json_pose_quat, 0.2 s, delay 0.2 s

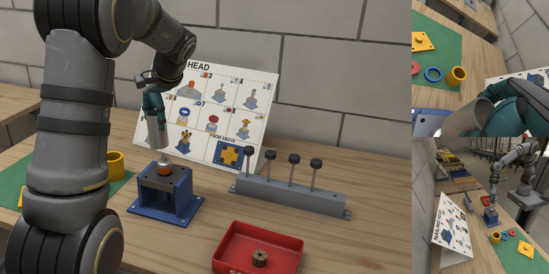R 498 132 229, -7 -9 -99, 60 79 -11, 37, tips 13 13 105, 21 63 105, 6 62 105. Base. Camera -177 -264 605, 82 33 -47, 38 -92 0
{"arm": {"position": [0.498, 0.132, 0.229], "rotation": [0.018, -0.317, -0.947, 0.054], "gripper": 0.037, "thumb": [0.013, 0.013, 0.105], "index": [0.021, 0.063, 0.105], "middle": [0.006, 0.062, 0.105]}, "base": [0.000, 0.000, 0.000]}

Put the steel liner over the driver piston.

{"arm": {"position": [0.498, 0.122, 0.197], "rotation": [0.018, -0.324, -0.944, 0.056], "gripper": 0.022, "thumb": [0.015, 0.035, 0.099], "index": [0.019, 0.052, 0.103], "middle": [0.005, 0.050, 0.101]}}
